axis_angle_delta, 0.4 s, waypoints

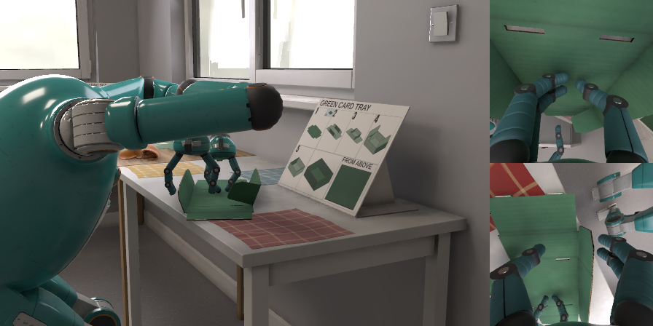R 345 -62 64, -1 0 -100, -94 34 1, 80, tips 0 -49 145, 12 48 146, -12 48 147. L 482 103 23, -12 -45 -88, 95 -30 2, 11, tips 0 15 145, 12 -12 144, -12 -14 147. Base. Camera -37 -1405 365, 36 92 -17, 93 -36 -1

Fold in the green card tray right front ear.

right position: 0.0 0.1 -0.9; rotation: -0.09 0.95 0.31 0.1; gripper: 8.0; thumb: 0.0 0.0 0.0; index: 0.0 0.0 0.0; middle: 0.0 0.0 -0.1
left position: -0.7 0.3 -1.4; rotation: 0.29 0.95 -0.11 1.2; gripper: 3.0; thumb: 0.0 0.0 0.0; index: 0.0 -3.8 0.7; middle: 0.0 0.0 0.0
base: 0.0 0.0 0.0
